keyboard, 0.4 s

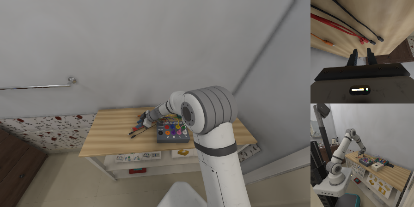R -119 603 428, -70 71 7, -9 0 -100, 28. Base. Head 46 43. Camera 663, 0 68 73, 100 0 0

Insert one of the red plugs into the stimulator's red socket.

> a47 f28 w4 q5 x9
